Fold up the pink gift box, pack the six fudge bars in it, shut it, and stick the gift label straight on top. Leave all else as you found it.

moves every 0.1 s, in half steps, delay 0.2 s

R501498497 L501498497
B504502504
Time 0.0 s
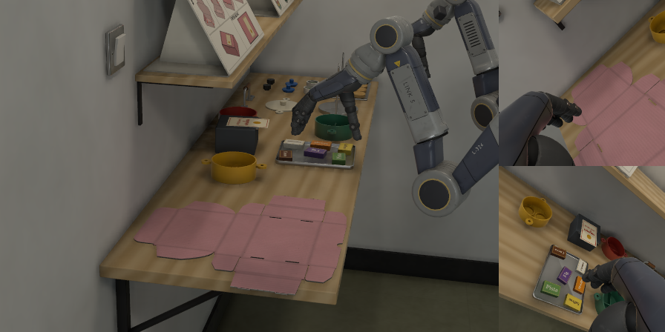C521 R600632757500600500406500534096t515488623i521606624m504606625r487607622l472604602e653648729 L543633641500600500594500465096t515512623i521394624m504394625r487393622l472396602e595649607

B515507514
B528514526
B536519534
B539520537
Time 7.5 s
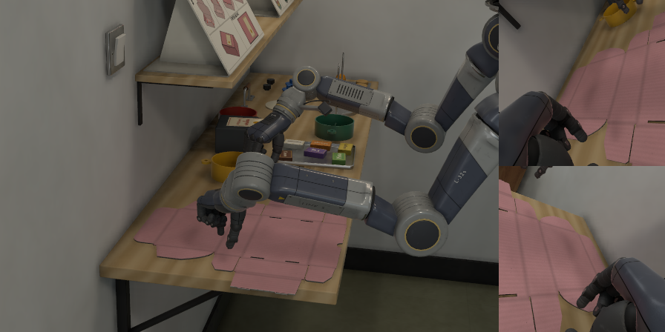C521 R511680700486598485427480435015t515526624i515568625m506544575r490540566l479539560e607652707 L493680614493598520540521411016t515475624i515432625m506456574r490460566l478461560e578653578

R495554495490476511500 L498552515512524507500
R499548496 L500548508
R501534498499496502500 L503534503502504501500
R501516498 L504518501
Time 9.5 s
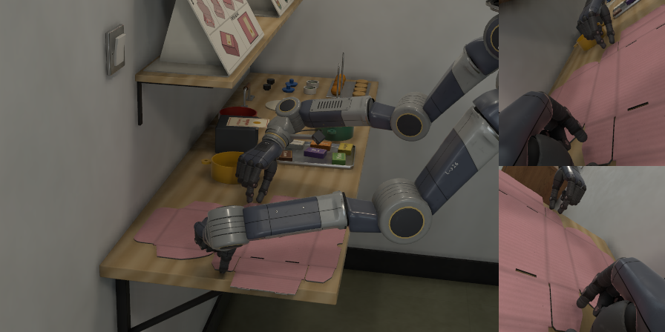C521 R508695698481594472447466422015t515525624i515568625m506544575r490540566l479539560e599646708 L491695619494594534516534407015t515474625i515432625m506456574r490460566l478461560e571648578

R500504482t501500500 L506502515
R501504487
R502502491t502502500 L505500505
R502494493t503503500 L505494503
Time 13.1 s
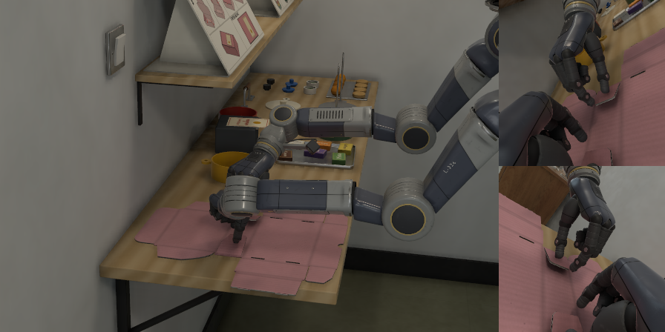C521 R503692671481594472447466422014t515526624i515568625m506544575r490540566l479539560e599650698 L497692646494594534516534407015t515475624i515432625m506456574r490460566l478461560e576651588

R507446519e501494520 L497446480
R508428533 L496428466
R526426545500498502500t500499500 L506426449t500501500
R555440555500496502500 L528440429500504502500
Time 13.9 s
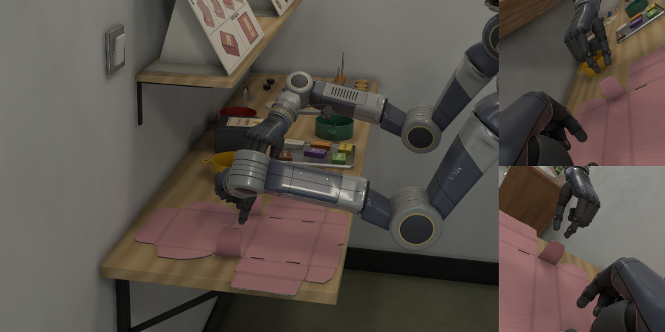C521 R514674684480594472450466421015t515526624i515568625m506544575r490540566l479539560e607653705 L502673630493594534514534407015t515474624i515432625m506456574r490460566l478461560e579654582

R605546509499496496500 L594548448499504496500
R606552503499498496500 L596554456
R593556500499498496500 L585556462501502496500
R571560497499498496500 L566560474
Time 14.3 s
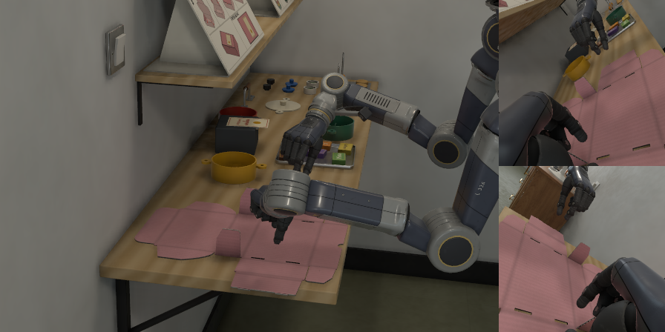C521 R537678690481594472453466419015t515526624i515568625m506544575r490540566l479539560e623661700 L521678615494594534510534407015t515474624i515432625m506456574r490460566l478461560e595662577

R544560495 L540558486
R518552498 L517552496
R503534497 L504536501
R501514498
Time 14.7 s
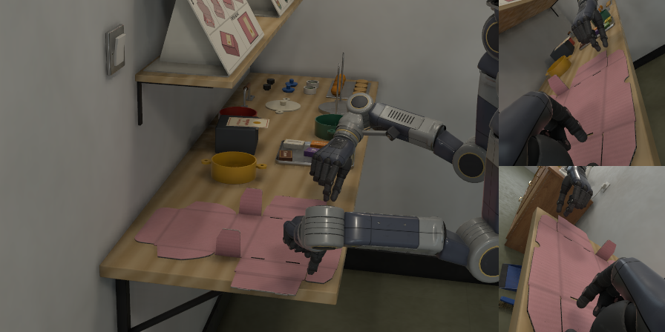C521 R552691690482594471453466419015t515526624i515568625m506544575r490540566l479539560e635665690 L535691609495594534510535407015t515474624i515432625m506456574r490460566l478461560e610665577

hold
Lt500501501
R501502498t500498500
R502502493 L503502503t500502501
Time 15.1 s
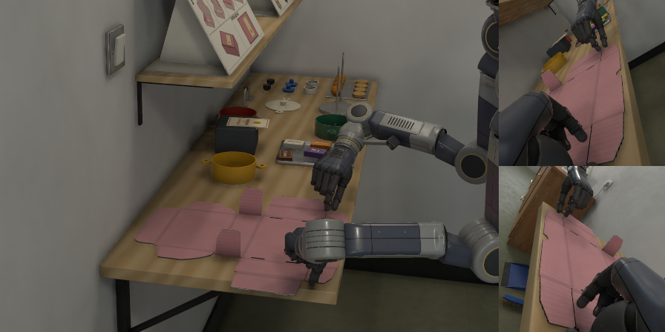C521 R553695690483594471453466418014t515527624i515568625m506544575r490540566l479539560e635665690 L535695609496594534510534407014t515474624i515432625m506456574r490460566l478461560e610665577

R504502483 L506502507
R502502477t501498501 L507502513500502498500
R501502477 L509502518
R500502482498500500500 L506502515
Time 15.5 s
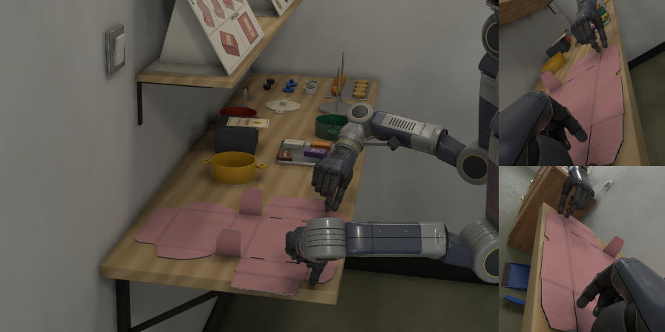C521 R553695688483594471453467418015t514526624i515568625m506544575r490540566l479539560e636665689 L536695610496594534510534406015t514474624i515432625m506456574r490460566l478461560e611665577

L504502509t502501500
R500500492t503501500 L503500505
R501494494t503502500 L503494503t503499500
R501484494t504503500 L503484505t504498500
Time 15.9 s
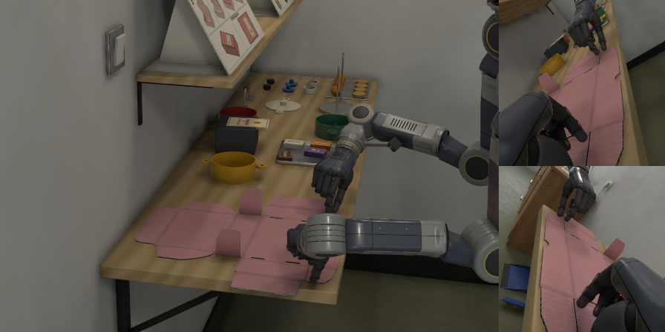C521 R553694686482594471453466419018t513523625i515568625m506544575r490540566l479539560e636665688 L537695612496594533509533406018t513477625i515432625m506456574r490460566l478461560e611665577

R502474491t503505499 L504472507502500501500t503496500
R501466487t502507499 L505464511
R500462482t502508499 L506462517t503492499
R498462474t502509499 L506462523t503490499
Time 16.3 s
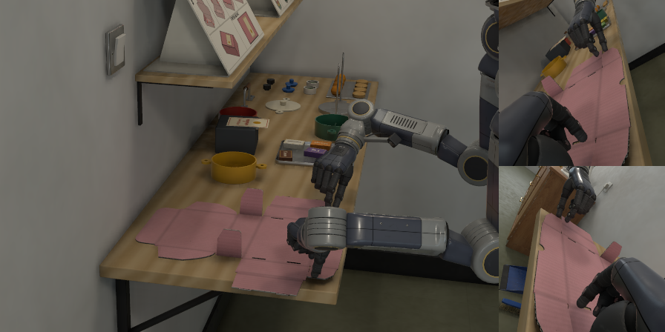C521 R552691685483594471453466419021t515520625i515568625m506544575r490540566l479539560e636665688 L537691613496594534509534406021t515481625i515432625m506456574r490460566l478461560e611666577

R494466467t503511498 L508464531t503489498
R493472463t503512498 L509472535t503487498
R493482463t504514498 L509482537t504486498
R494492468t504514498 L508492531t503486498
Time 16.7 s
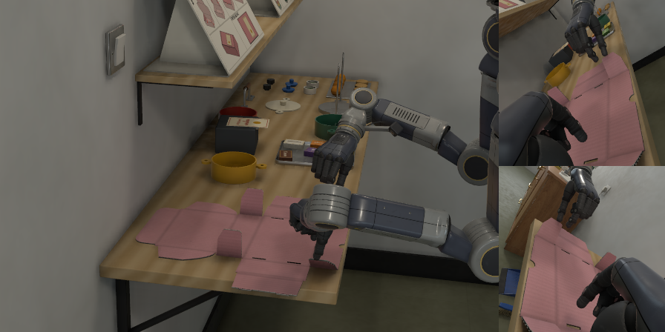C521 R551683680483594472453467418022t514519625i515568625m506544575r490540566l479539560e636665688 L538682618496594533509534406022t514481625i515432625m506456574r490460566l478461560e611665578

Rt503512498 L505502519t503488498
R500504500 L500504498
R506494523t499499501 L496494474t499501500
R511500545t498496501 L491500455t498504501
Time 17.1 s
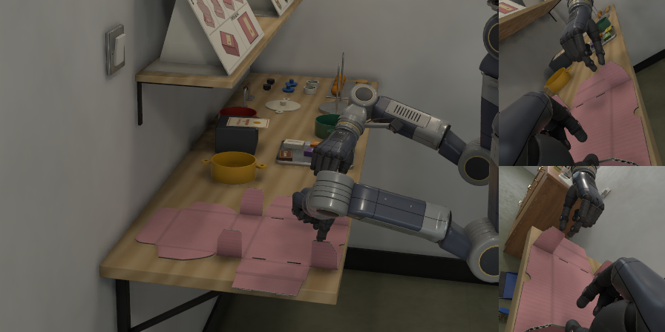C521 R551680675483594471453467418005t518536622i515568625m506544575r490540566l479539560e635665688 L539680622496594533509534406006t518465622i515432625m506456574r490460566l478461560e611665578

R516520558t498493501 L490520441t498507501
R516542556t498492501 L490542443t498507501
R510554541 L492556459t498506501
R503552514 L499554486
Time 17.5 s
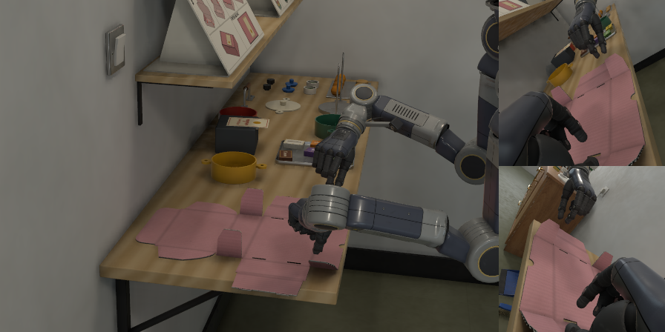C521 R553683686482594471453466419010t516530623i515568625m506544575r490540566l479539560e635665689 L536683612496594534509535407011t517470623i515432625m506456574r490460566l478461560e609665577

R497542478 L507540519
R493516456 L511516543
R492486452 L513486546
R492468452 L511466547
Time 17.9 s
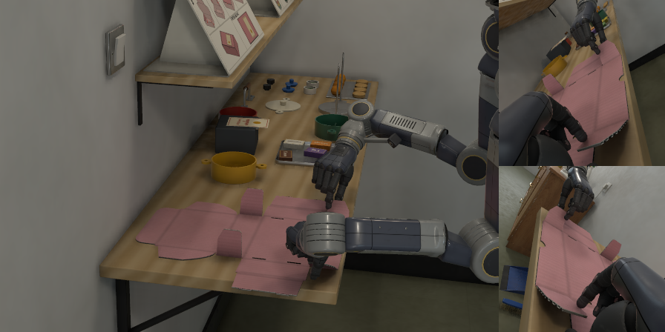C521 R553693686483594470453466419015t515526624i515568625m506544575r490540566l479539560e636665688 L536693612497594534509535407015t515475624i515432625m506456574r490460566l478461560e611665577

R490464451 L512464549
R489472447 L513472552
R490486443 L516486556
R491502447 L515502552
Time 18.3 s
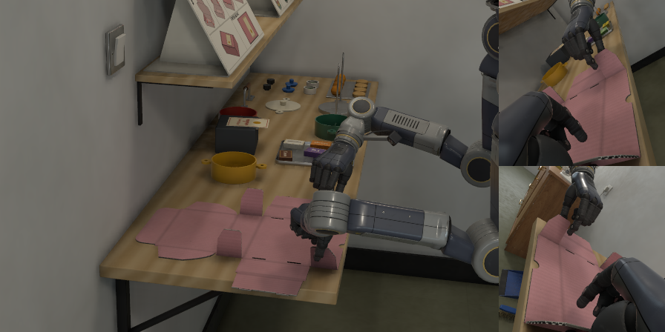C521 R550687675483594471453466419016t515525624i515568625m506544575r490540566l479539560e637665687 L539687622496594534509534406016t515475624i515432625m506456574r490460566l478461560e613666578

R493514454 L511514547t501498500
R495524462t500502500 L509524537
R497530470 L507530527
R498526482 L506526517t501498500
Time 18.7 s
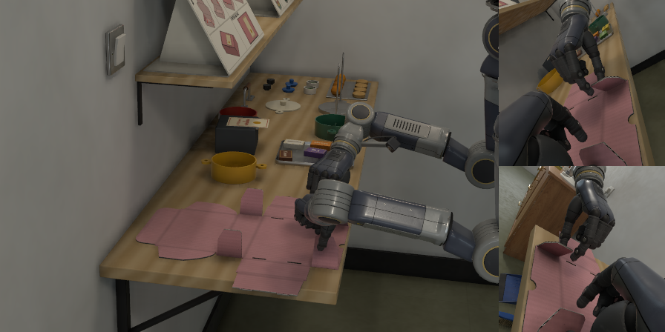C521 R548688664483594471453466419016t515524624i515568625m506544575r490540566l479539560e638666685 L541688633496594534509534406017t515476624i515432625m506456574r490460566l478461560e614666578

R500512490 L504512507
R502492500 L502492500
R504466509 L500466492
R506442523 L497442478
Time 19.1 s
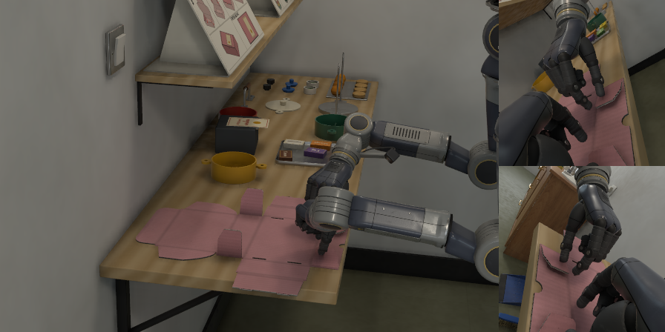C521 R547692661483594471453466419015t515526624i515568625m506544575r490540566l479539560e639666684 L542692636497594534509534406015t515474624i515432625m506456574r490460566l478461560e616666578

R509422537 L492422461
R503426561e470494536 L477428442t500501500
R491450591t500499500 L454450421500502502500
R478476612502498501500 L434474409
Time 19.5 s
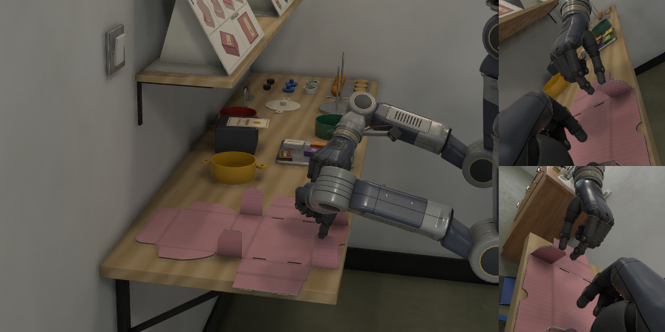C521 R548679667482594471453466419014t515526624i515568625m506544575r490540566l479539560e637666686 L540679630496594534509535407015t515474624i515432625m506456574r490460566l478461560e613666578

R471492618503496503500 L425492405499504502500
R466514613500500502500 L422514410499500502500
R461542602500508500500 L421540423500492500500
R461562584500512498500 L431562439500488498500
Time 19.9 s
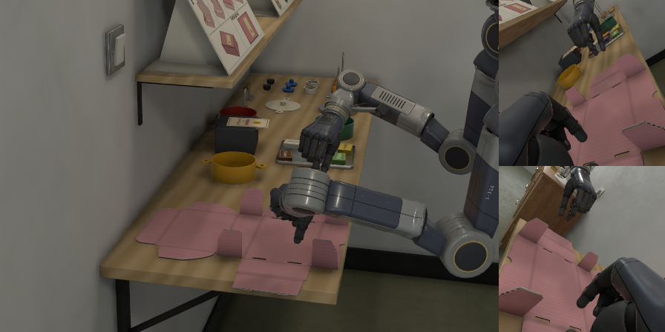C521 R542676695481594471454466418015t515525624i515568625m506544575r490540566l479539560e625661701 L523676608495594534507535407015t515475624i515432625m506456574r490460566l478461560e595662576

R468572562499512496500 L444570456499488496500
R480568536500508498500 L465568476500492498500
R491558513 L486556493
R500538498 L500536500
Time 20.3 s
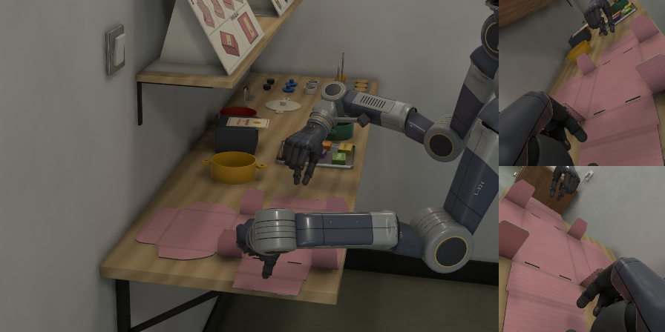C521 R535689708481594471448466422015t515525624i515568625m506544575r490540566l479539560e620658706 L511688599495594534515535407015t515475624i515432625m506456574r490460566l478461560e588659573

R503516497 L504516501
hold
R501502498
hold
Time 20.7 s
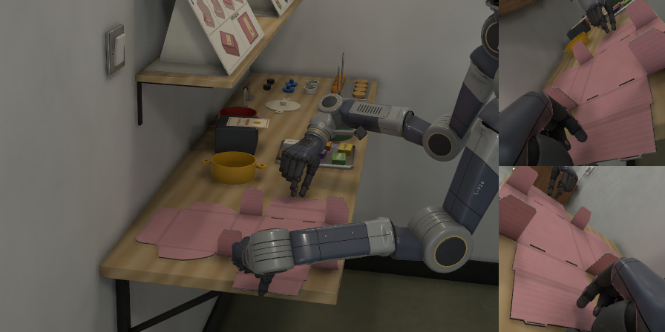C521 R535695709481594472447466422014t515526624i515568625m506544575r490540566l479539560e620658706 L510695599494594534515535408015t515475624i515432625m506456574r490460566l478461560e587658573

R502502491 L503498503
R502502483t500498501 L509498510500498500500
R501502477 L512498516
R500502475 L511498518
R502502481 L505498513
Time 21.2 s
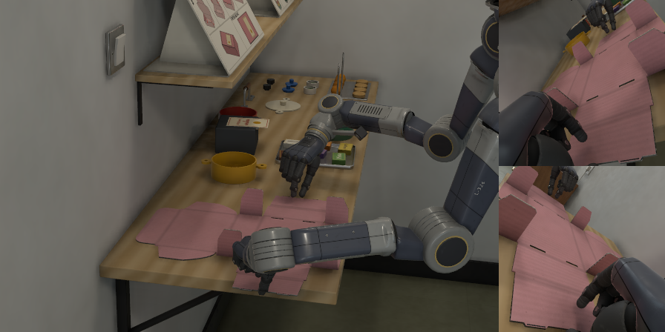C521 R534695708481594472447466422015t514526624i515568625m506544575r490540566l479539560e620658706 L511695600494594534516535408015t515475624i515432625m506456574r490460566l478461560e588659573

R501502487t502499500 L502500508
R500500492 L501496504
R502494493t504502500 L502490501t501496499
R502484493 L502482501
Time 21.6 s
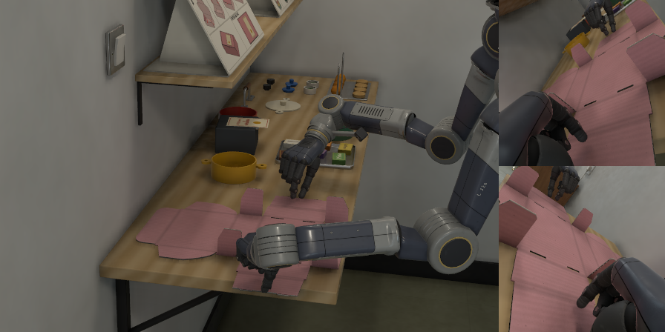C521 R534695705480594472447466422018t513523625i515568625m506544575r490540566l479539560e621659704 L512695602494594534516534408018t514478625i515432625m506456574r490460566l478461560e590660574

R502474493495500503500t503504500 L505476505506500501500t502494499
R501468489491500506500t503506499 L506470509509500502500
R502466483491500506500t503508499 L507468513511500501500t503492499
R499466478493500504500t503511498 L507468519t503491499
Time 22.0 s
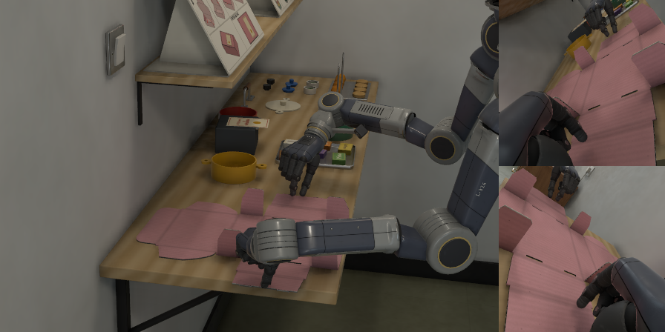C521 R534692704480594471448465422021t514520625i515568625m506544575r490540566l479539560e621659704 L512691603494593535516536408020t514479625i515432625m506456574r490460566l478461560e590660574

R497468470t504513498 L509470527t504489499
R495474462t505516498 L510476533504502499500t505486498
R494482460t505517497 L509482537t506485498
R494486468t501505499 L506486532t502496499
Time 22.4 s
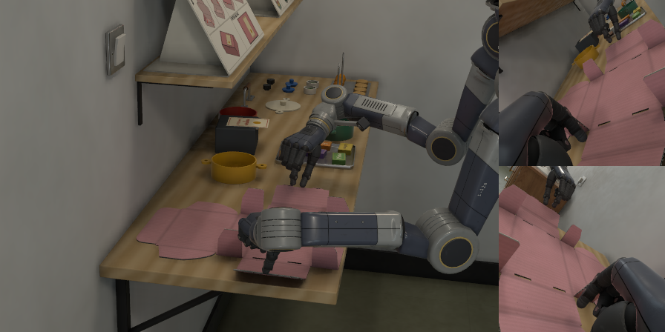C521 R533684701477592468448461424024t513517625i515568625m506544575r490540566l479539560e621659703 L513684606492592539516539410022t512482625i515432625m506456574r490460566l478461560e591660575

R498488474498500500500t498496501 L506490523t499504501
R500494482t498494501 L508494515t498506501
Rt498495501
R504492507 L500494490
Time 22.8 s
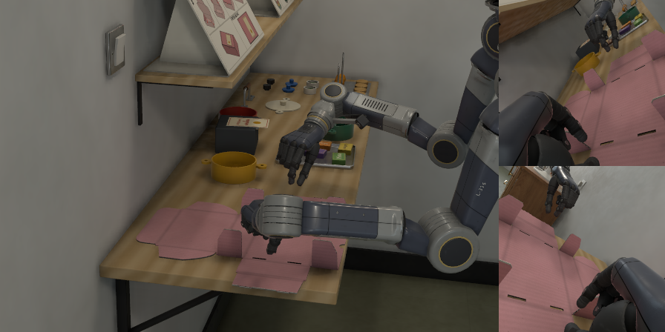C521 R532681694477592467448460424011t517530623i515568625m506544575r490540566l479539560e621660701 L514681613493591540515541410011t517470624i515432625m506456574r490460566l478461560e592661577

R507484527 L495486472t499501500
R511490547 L491490455
R514512558499500502500 L490510441502500501500
R513532554497500503500 L490532443504500501500
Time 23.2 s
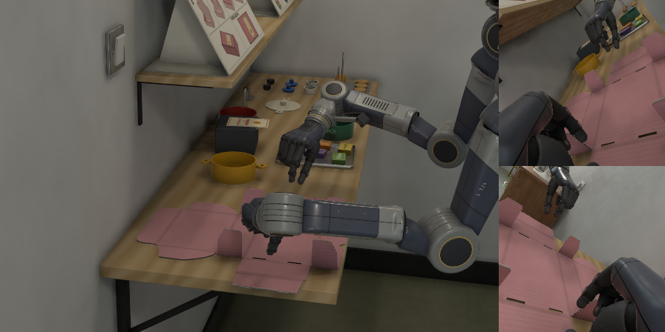C521 R532680696477591467449460424015t515525624i515568625m506544575r490540566l479539560e621660702 L514680611493591540516541410015t516474624i515432625m506456574r490460566l478461560e591660576

R512544540495500503500 L494546458504500501500
R508538525 L496540474
R502518510
L501502498500500500500
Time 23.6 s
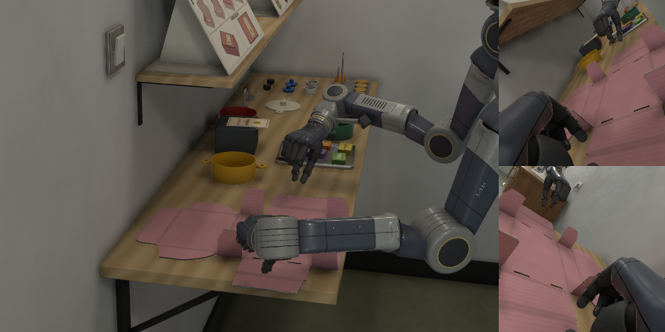C521 R535686707476590464449457425015t515525624i515568625m506544575r490540566l479539560e620658705 L512686600493590543515544411015t515474624i515432625m506456574r490460566l478461560e588659573

hold
hold
R504512501509500494500 L500512498489500499500
R506524501518500487500 L500524498479500497500
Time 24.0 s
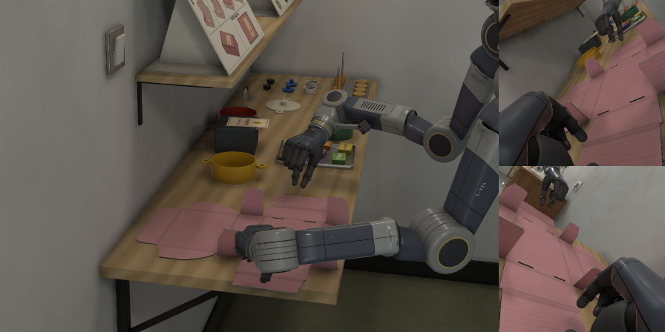C521 R535688708475590464449456426015t515525624i515568625m506544575r490540566l479539560e620658706 L511688599493590543515544411015t515474624i515432625m506456574r490460566l478461560e588659573

R503528497514500490500e505500503 L500526500485500498500
R500526492 L503524505494500499500
R501516489 L505514511
R501504485 L505504513
